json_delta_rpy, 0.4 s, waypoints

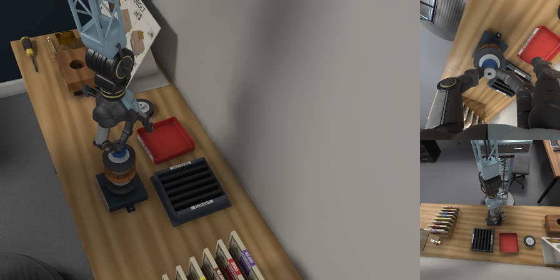R 527 -8 1018, 1 0 -100, 88 47 1, 21, tips 0 -24 175, 30 95 177, 0 20 178, -30 95 176. Camera 297 -812 1944, 37 57 -74, 89 -45 9

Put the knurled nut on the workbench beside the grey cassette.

{"arm": {"position": {"x": 1.1, "y": -1.7, "z": 0.2}, "rotation": {"roll": -0.2, "pitch": 0.0, "yaw": 49.5}, "grip": 0.04, "thumb": {"thumb_x": 0.0, "thumb_y": 17.8, "thumb_z": -6.9}, "index": {"index_x": 0.0, "index_y": 0.4, "index_z": -0.3}, "middle": {"middle_x": 0.0, "middle_y": -26.6, "middle_z": -11.9}, "ring": {"ring_x": 0.0, "ring_y": 0.5, "ring_z": -0.3}}}
